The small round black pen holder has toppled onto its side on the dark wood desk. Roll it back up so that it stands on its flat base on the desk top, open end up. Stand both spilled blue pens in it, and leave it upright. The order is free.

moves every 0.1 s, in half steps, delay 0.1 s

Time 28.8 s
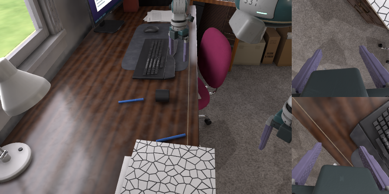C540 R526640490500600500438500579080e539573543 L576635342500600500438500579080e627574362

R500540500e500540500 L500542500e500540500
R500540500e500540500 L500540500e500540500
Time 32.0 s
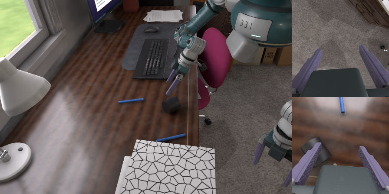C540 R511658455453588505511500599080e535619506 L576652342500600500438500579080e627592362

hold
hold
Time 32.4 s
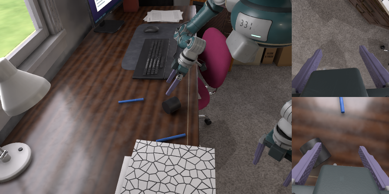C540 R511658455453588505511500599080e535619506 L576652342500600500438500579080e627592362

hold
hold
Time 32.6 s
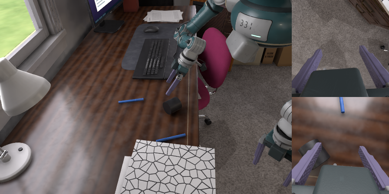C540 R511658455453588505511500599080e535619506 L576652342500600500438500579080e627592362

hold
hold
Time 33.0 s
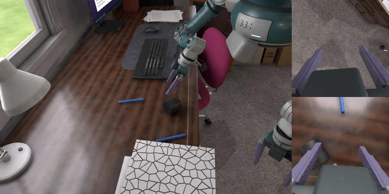C540 R511658455453588505511500599080e535619506 L576652342500600500438500579080e627592362

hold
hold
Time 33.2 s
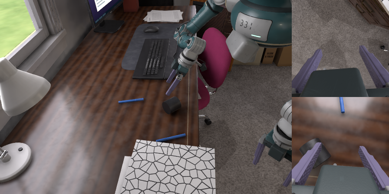C540 R511658455453588505511500599080e535619506 L576652342500600500438500579080e627592362

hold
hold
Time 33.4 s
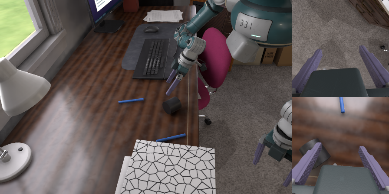C540 R511658455453588505511500599080e535619506 L576652342500600500438500579080e627592362

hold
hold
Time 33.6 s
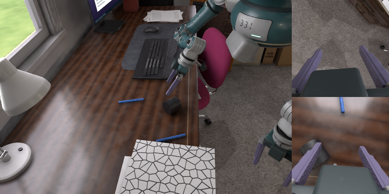C540 R511658455453588505511500599080e535619506 L576652342500600500438500579080e627592362

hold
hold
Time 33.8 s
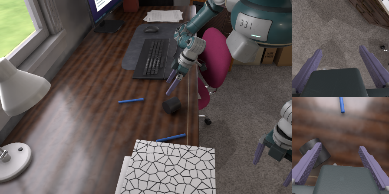C540 R511658455453588505511500599080e535619506 L576652342500600500438500579080e627592362

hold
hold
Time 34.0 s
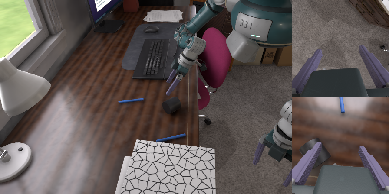C540 R511658455453588505511500599080e535619506 L576652342500600500438500579080e627592362

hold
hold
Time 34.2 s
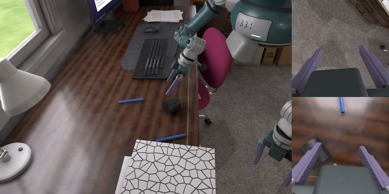C540 R511658455453588505511500599080e535619506 L576652342500600500438500579080e627592362

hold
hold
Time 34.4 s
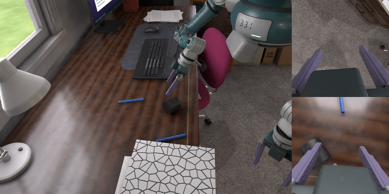C540 R511658455453588505511500599080e535619506 L576652342500600500438500579080e627592362

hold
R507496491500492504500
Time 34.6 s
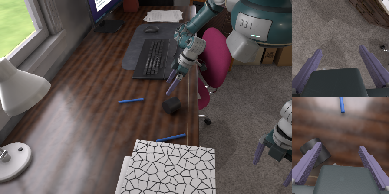C540 R511658455453588505511500599080e535619506 L576652342500600500438500579080e627592362

R515492485499482508500
R516484479497472512500
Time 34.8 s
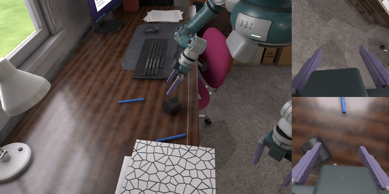C540 R511657454452587503507500600080e535619506 L575652342500600500438500579080e627592362

R513478481497466514500
R501476488495462514500
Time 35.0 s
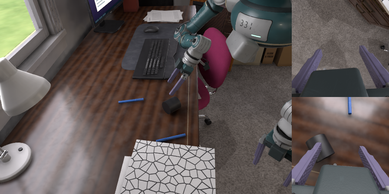C540 R513655452448585497496501600080e535619507 L576652342500600500438500579080e627592362

R492480499495462514500
R490494501497464516500
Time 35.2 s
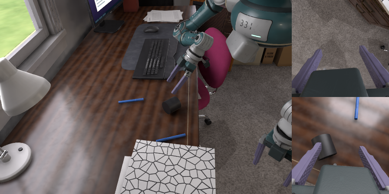C540 R513653451444582488483503598080e534618510 L576652342500600500438500579080e627592362

R500508494497464516500
R522524478497462514500
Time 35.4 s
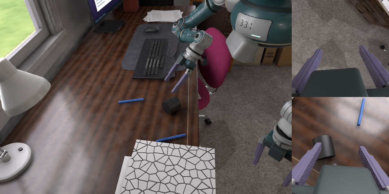C540 R512653451441579480470502595080e533615515 L575652342500600500438500579080e627592362

R542534467497464514500
R550534464495468512500
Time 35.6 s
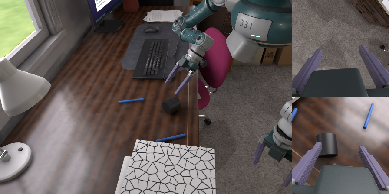C540 R515655449441575471457501590080e534614519 L575652342500600500438500579080e627592362

R542524471497476510500
R525512484498486506500
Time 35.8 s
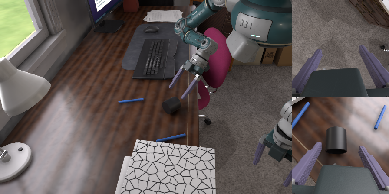C540 R520659445441572464448501585080e536616519 L576652342500600500438500579080e627592362

hold
hold
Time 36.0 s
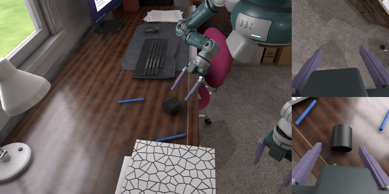C540 R522660444441571461445500583080e538618519 L576652342500600500438500579080e627592362

hold
hold
R494506498
